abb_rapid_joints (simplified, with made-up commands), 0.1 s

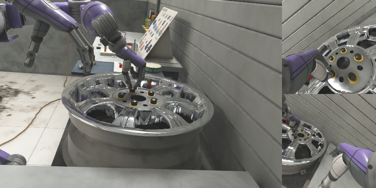R joints 147 85 -73 128 91 -93 43, 416 -310 1043, 0 0 -100, 100 0 0, 96, tips 15 -12 123, 21 106 124, 4 106 125, -13 107 122. L joints 134 22 -97 96 61 -76 79, 603 1 893, 1 -1 -100, -100 0 -1, 0, tips 15 -38 124, 17 -56 125, 6 -44 72, -10 -40 63. Torso joints 290. Base. Camera 525 -830 1197, 12 92 -37, 99 -9 10
T_ROB_R: MoveAbsJ [147.3,84.5,-72.7,127.8,90.6,-93.0,43.0], v10, fine, tool0;
T_ROB_R: g_MoveTo 96.0;
T_ROB_R: Set_thumb [15.0,-12.0,123.1];
T_ROB_R: Set_index [21.1,105.6,124.2];
T_ROB_R: Set_middle [3.9,106.3,125.3];
T_ROB_R: Set_ring [-12.5,106.7,121.6];
T_ROB_L: MoveAbsJ [134.2,22.1,-96.6,95.8,61.3,-76.2,78.9], v10, fine, tool0;
T_ROB_L: g_MoveTo 0.0;
T_ROB_L: Set_thumb [15.0,-38.0,123.6];
T_ROB_L: Set_index [16.8,-55.6,125.1];
T_ROB_L: Set_middle [6.4,-43.7,72.2];
T_ROB_L: Set_ring [-9.8,-40.2,63.4];
Set_torso [290.2];
Set_base [0.0,0.0,0.0];

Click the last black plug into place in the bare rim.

T_ROB_R: MoveAbsJ [147.5,84.6,-72.5,127.9,90.8,-93.2,43.1], v20, fine, tool0;
T_ROB_L: MoveAbsJ [135.8,22.8,-95.3,96.4,63.9,-77.7,77.1], v80, fine, tool0;
T_ROB_L: g_MoveTo 20.0;
T_ROB_L: Set_thumb [14.9,-15.7,125.5];
T_ROB_L: Set_index [15.1,-77.3,126.7];
T_ROB_L: Set_middle [6.4,-43.7,73.7];
T_ROB_L: Set_ring [-9.8,-40.2,65.4];
